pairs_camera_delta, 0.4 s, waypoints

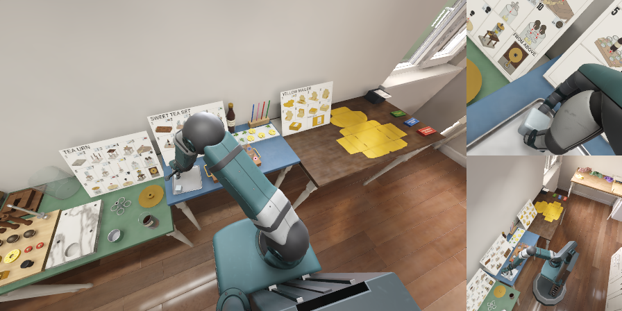R -319 107 877, -14 68 72, -59 -64 49, 14, tips 15 26 125, 15 68 126, 6 43 74. Base. Head -13 53. Camera 798, 0 -61 -80

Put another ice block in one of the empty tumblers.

position x=+1 y=-10 z=-12 grip=-14 thumb thumb_x=+1 thumb_y=+4 thumb_z=-1 index index_x=+1 index_y=-6 index_z=-1 middle middle_x=+0 middle_y=+0 middle_z=-4
